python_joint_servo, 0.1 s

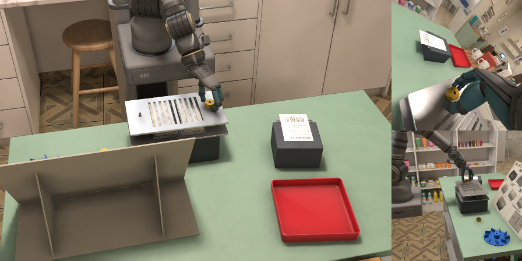R joints 24 9 32 123 24 16 -40, 473 94 918, -1 -1 -100, 90 43 -1, 36, tips 13 15 105, 20 63 105, 6 63 106. Torso joints 511. Base. Camera 1562 -178 1748, -75 16 -64, 21 98 0
arm.servo_j([0.411, 0.165, 0.552, 2.147, 0.411, 0.274, -0.701])
arm.gripper.move(0.036)
arm.move_thumb(0.013, 0.015, 0.105)
arm.move_index(0.020, 0.063, 0.105)
arm.move_middle(0.006, 0.063, 0.106)
torso.move(0.511)
base.move(0.000, 0.000, 0.000)

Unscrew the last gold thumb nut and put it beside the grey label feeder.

arm.servo_j([-0.047, 0.113, 0.162, 2.183, -0.185, 0.207, 0.202])
arm.move_index(0.021, 0.064, 0.106)
arm.move_middle(0.005, 0.064, 0.105)
